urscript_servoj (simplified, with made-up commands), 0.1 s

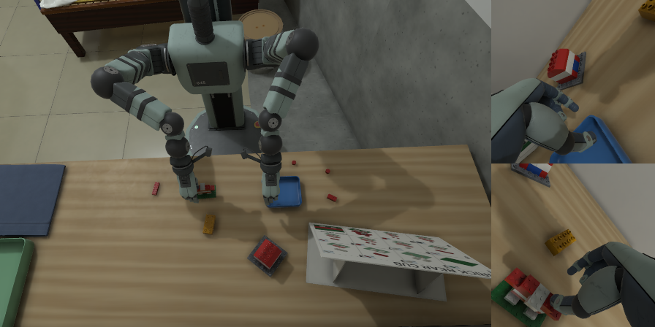R joints 127 14 60 93 56 -2 -10, 562 -42 62, -5 7 -100, 100 3 -5, 21, tips 13 16 104, 13 63 106, 5 36 62, -9 34 56. L joints 144 20 25 104 29 -1 -14, 580 195 64, 5 0 -100, -100 0 -5, 21, tips 12 -15 104, 13 -62 105, 5 -36 62, -8 -34 55. Torso joints 535. Base. Camera 911 158 1037, -42 -3 -91, 2 100 -4
right: servoj([2.2146, 0.2425, 1.0492, 1.6214, 0.9839, -0.0364, -0.1819])
right: rq_move(190)
right: set_thumb([0.013, 0.016, 0.104])
right: set_index([0.013, 0.063, 0.106])
right: set_middle([0.005, 0.036, 0.062])
right: set_ring([-0.009, 0.034, 0.056])
left: servoj([2.5212, 0.3449, 0.4295, 1.8151, 0.5045, -0.0189, -0.2370])
left: rq_move(188)
left: set_thumb([0.012, -0.015, 0.104])
left: set_index([0.013, -0.062, 0.105])
left: set_middle([0.005, -0.036, 0.062])
left: set_ring([-0.008, -0.034, 0.055])
set_torso([0.535])
set_base([0.000, 0.000, 0.0000])

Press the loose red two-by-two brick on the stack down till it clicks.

right: servoj([2.1899, 0.2463, 1.0354, 1.6365, 0.9662, -0.0055, -0.1755])
right: set_thumb([0.013, 0.016, 0.105])
right: set_index([0.013, 0.062, 0.105])
right: set_middle([0.005, 0.037, 0.062])
left: servoj([2.5145, 0.3419, 0.4296, 1.8051, 0.5031, -0.0237, -0.2390])
left: set_index([0.012, -0.061, 0.105])
left: set_middle([0.005, -0.037, 0.062])
